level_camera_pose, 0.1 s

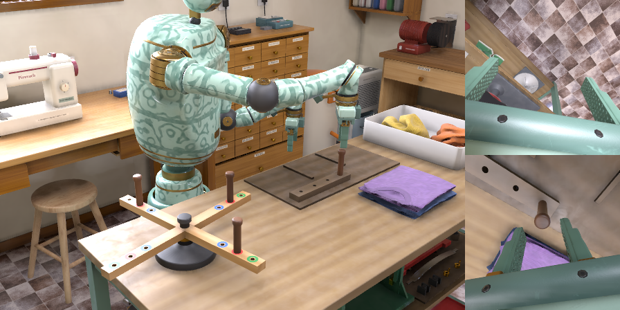R 341 607 1518, 0 100 0, 9 0 100, 46. L 244 817 2019, 0 100 0, 26 0 97, 110. Base. Camera 1552, 0 40 92, 100 0 0
R585652630500600500509500600046 L561704755500600500526500597110 B500500500

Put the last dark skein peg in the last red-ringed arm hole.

R585658629
